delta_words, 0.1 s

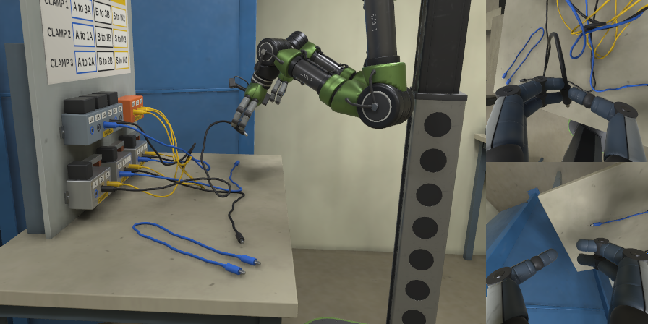R 126 183 1638, -33 94 8, -27 -1 -96, 26, tips 0 -22 130, 12 21 130, -12 21 131. L -15 209 1184, -44 82 -36, -2 39 92, 5, tips 0 10 127, 12 -12 131, -12 -12 131. Base. Camera 405, 0 25 97, 100 -1 0

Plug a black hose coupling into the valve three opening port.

R right 0 close 1t500500500i500500500m500500500 L left 24 up 10 away 1 tipnear 12 cw 16 tipleft 5 close 5t500494497i500505497m500508496 B500500500
